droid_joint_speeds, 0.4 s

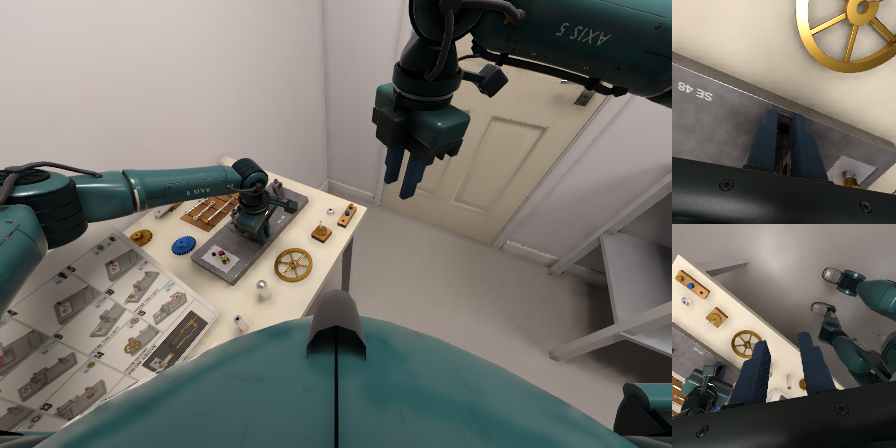R joints 101 33 -83 109 -76 99 -40, 395 -93 344, -1 1 -100, -88 -47 1, 28. L joints 75 30 -102 73 -102 70 -61, 525 196 41, 2 7 -100, -95 32 1, 14. Torso joints 490. Base. Head 0 50. Camera 106 0 593, 64 0 -77, 0 -100 0

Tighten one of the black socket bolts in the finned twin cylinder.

[0.00, 0.00, 0.00, 0.00, 0.00, 0.00, 0.00, 0.75, -0.08, -0.09, 0.17, -0.25, 0.09, 0.17, 1.83, 1.00, -0.001, 0.000, 0.000, 0.000, 0.00, 0.00]
